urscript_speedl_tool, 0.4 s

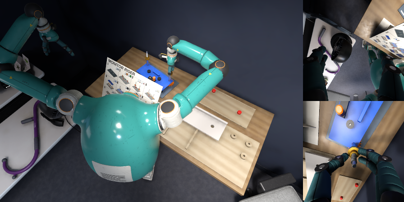R 102 883 798, 0 100 0, 24 0 97, 23, tips 0 -21 145, 12 19 146, -12 19 146. L -535 659 749, 1 100 -1, 99 -1 -14, 126, tips 0 75 145, 12 -74 147, -12 -74 147. Base. Camera 1876, -2 84 54, 100 3 0

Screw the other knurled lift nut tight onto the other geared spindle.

speedl(in_tool([-0.001, 0.000, 0.011, 0.00, 0.00, 0.01]), a=5) # right
rq_move(229) # right
set_thumb([0.000, 0.008, -0.002]) # right
set_index([0.000, -0.003, 0.000]) # right
set_middle([0.000, -0.001, 0.000]) # right
speedl(in_tool([0.000, 0.000, 0.000, 0.00, 0.00, 0.00]), a=5) # left
rq_move(0) # left
set_thumb([0.000, 0.000, 0.000]) # left
set_index([0.000, 0.000, 0.000]) # left
set_middle([0.000, 0.000, 0.000]) # left
set_base([0.000, 0.000, 0.000])
